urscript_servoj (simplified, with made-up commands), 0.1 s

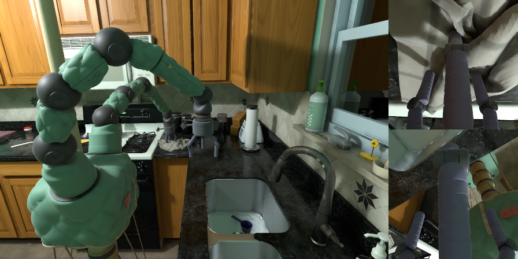R joints -27 24 25 85 -22 56 40, 495 23 485, 0 0 -100, 0 -100 0, 102. L joints 71 44 5 72 -10 35 -43, 247 781 248, 4 10 -99, 35 -93 -8, 62. Torso joints 381. Camera 483 -767 842, -3 95 -30, 100 2 -2
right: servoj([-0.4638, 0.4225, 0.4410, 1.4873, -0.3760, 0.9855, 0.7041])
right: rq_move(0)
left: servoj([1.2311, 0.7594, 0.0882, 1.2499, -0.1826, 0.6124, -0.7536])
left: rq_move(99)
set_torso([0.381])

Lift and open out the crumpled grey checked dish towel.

left: servoj([1.2344, 0.7440, 0.0978, 1.2713, -0.1856, 0.5910, -0.7535])
left: rq_move(177)
